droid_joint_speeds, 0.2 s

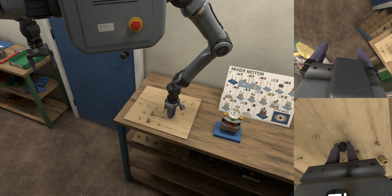R joints 2 47 -75 82 -16 -36 56, 140 -295 26, 0 0 -100, -55 83 0, 26. L joints 77 80 -100 124 -71 -15 131, 318 388 385, 0 0 -100, 0 -100 0, 94. Torso joints 768. Base. Camera -754 51 995, 74 -16 -66, -22 -98 -1

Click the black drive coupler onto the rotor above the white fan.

[0.00, 0.00, 0.00, 0.00, 0.00, 0.00, 0.00, 0.82, 0.00, 0.00, 0.00, 0.00, 0.00, 0.00, 0.00, 0.00, 0.000, 0.000, 0.000, 0.00]
